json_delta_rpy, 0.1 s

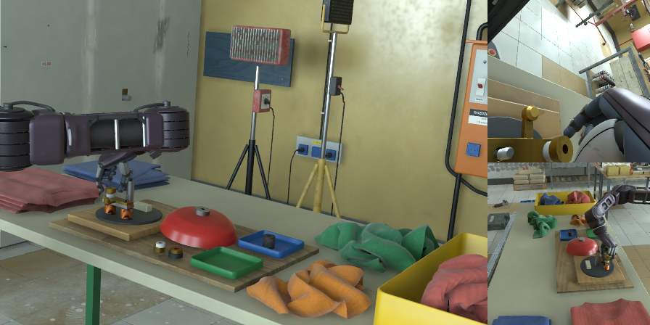R 501 2 102, 16 20 -97, -74 68 1, 19, tips 13 17 105, 12 61 105, 5 36 63, -8 34 55, -18 33 50. Base. Camera -644 -1062 505, 84 51 -20, 53 -84 7

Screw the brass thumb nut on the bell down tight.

{"arm": {"position": {"x": -0.2, "y": 0.9, "z": 0.5}, "rotation": {"roll": -0.5, "pitch": -0.1, "yaw": -0.5}, "grip": 0.17, "thumb": {"thumb_x": -0.1, "thumb_y": 6.0, "thumb_z": 0.0}, "index": {"index_x": 0.1, "index_y": -5.7, "index_z": 0.0}}}
